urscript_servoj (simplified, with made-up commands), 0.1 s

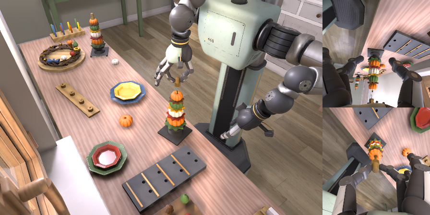R joints 137 2 -108 96 -70 44 -139, 451 48 306, 1 -2 -100, 79 -61 2, 14, tips 0 -19 144, 23 78 145, 0 13 146, -23 78 145. L joints 107 86 -96 129 -72 24 -28, 404 282 181, 10 -49 -87, 98 21 -1, 60, tips 0 40 145, 23 -102 129, 0 -38 147, -23 -103 129. Torso joints 662. Base. Camera 977 560 839, -48 -55 -68, -75 66 -1
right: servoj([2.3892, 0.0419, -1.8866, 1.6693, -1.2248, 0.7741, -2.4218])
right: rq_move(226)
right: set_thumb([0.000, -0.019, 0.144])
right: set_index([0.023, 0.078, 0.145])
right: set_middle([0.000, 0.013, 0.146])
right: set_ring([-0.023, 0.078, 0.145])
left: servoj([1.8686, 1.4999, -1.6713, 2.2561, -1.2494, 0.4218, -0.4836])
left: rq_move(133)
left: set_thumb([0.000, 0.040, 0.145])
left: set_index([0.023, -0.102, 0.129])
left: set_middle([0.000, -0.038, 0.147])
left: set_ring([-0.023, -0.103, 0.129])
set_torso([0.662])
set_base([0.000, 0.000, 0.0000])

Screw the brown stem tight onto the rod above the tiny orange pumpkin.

right: servoj([2.3882, 0.0470, -1.8872, 1.6750, -1.2241, 0.7713, -2.4213])
right: rq_move(255)
right: set_thumb([0.000, -0.012, 0.142])
right: set_middle([0.000, 0.003, 0.141])
right: set_ring([-0.023, 0.079, 0.145])
left: servoj([1.8674, 1.4970, -1.6703, 2.2599, -1.2463, 0.4196, -0.4768])
left: rq_move(131)
left: set_thumb([0.000, 0.041, 0.145])
left: set_ring([-0.023, -0.102, 0.130])
set_base([0.000, 0.000, 0.0003])
